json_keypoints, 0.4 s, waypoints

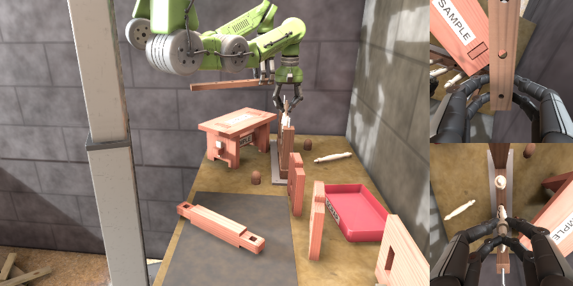R 480 35 200, 0 0 -100, -92 38 0, 6, tips 18 -9 144, 18 13 145, -18 5 146, -18 -4 146. L 468 231 257, 0 0 -100, 4 100 0, 31, tips 18 23 146, 18 -23 146, -18 -23 146, -18 23 146. Base. Camera -31 -977 534, 22 90 -39, 97 -25 -2
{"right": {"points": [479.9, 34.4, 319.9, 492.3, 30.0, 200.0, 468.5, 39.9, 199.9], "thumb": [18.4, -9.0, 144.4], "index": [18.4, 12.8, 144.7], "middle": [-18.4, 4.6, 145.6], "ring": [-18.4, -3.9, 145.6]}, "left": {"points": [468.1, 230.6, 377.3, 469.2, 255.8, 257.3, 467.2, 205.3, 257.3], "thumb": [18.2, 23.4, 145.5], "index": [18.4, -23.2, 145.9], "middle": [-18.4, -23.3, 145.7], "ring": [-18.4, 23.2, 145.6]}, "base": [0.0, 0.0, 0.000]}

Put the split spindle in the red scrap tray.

{"right": {"points": [503.2, -11.3, 342.9, 511.6, -21.0, 223.1, 492.9, -13.8, 222.9], "thumb": [18.4, 25.8, 118.6], "index": [18.4, -34.9, 104.3], "middle": [-18.4, -44.4, 97.5], "ring": [-18.4, 45.4, 96.0]}, "left": {"points": [468.8, 230.8, 377.3, 469.0, 248.8, 257.3, 467.6, 212.8, 257.3], "thumb": [18.2, -14.7, 124.5], "index": [18.4, 28.8, 109.2], "middle": [-18.4, 28.7, 108.2], "ring": [-18.4, -29.4, 108.1]}}
